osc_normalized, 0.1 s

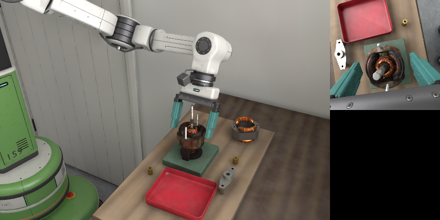R 763 212 125, 10 -44 -89, -98 -22 0, 94. Camera 1235 -386 677, -58 61 -54, 74 68 -3

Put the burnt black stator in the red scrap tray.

[-0.002, -0.001, -0.046, 0.000, 0.000, 0.000, -1.00]
